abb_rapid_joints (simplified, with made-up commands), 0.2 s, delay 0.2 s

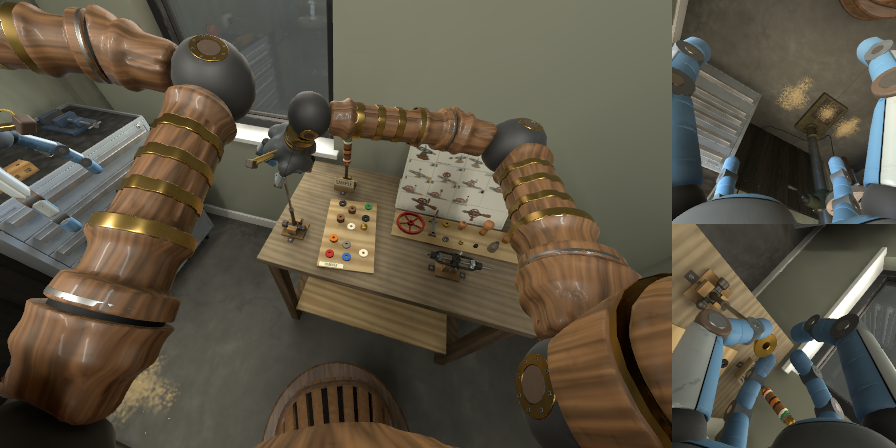R joints 28 86 -82 117 58 -77 102, 697 92 314, 52 34 -78, 85 -29 44, 37, tips 0 -32 178, 24 0 175, 0 24 175, -31 2 178. L joints -21 103 70 116 -107 -101 -44, 490 533 426, 5 1 -100, -56 -83 -4, 195, tips 0 110 179, 110 0 179, 0 -110 179, -110 0 179. Torso joints 304. Camera 113 -7 762, 61 -7 -79, -10 -99 0
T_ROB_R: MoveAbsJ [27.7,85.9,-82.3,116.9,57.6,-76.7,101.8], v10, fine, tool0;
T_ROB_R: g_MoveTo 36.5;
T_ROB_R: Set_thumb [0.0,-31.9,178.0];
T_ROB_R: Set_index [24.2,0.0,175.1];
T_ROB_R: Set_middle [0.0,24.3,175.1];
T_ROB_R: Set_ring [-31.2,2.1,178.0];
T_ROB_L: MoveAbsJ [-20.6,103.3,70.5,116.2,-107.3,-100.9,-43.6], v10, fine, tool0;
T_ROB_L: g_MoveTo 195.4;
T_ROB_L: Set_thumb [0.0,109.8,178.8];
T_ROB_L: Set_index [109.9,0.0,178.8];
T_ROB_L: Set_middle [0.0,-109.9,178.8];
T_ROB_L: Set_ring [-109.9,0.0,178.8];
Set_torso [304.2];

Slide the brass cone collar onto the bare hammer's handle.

T_ROB_R: MoveAbsJ [26.8,84.9,-83.6,115.6,55.8,-75.8,101.8], v40, fine, tool0;
T_ROB_R: g_MoveTo 21.8;
T_ROB_R: Set_thumb [0.0,-26.9,176.0];
T_ROB_R: Set_index [23.9,0.0,174.9];
T_ROB_R: Set_middle [0.0,23.9,175.0];
T_ROB_R: Set_ring [-24.7,-3.3,175.5];
T_ROB_L: MoveAbsJ [-20.5,103.4,70.4,116.1,-107.5,-101.0,-43.6], v10, fine, tool0;
Set_torso [303.0];
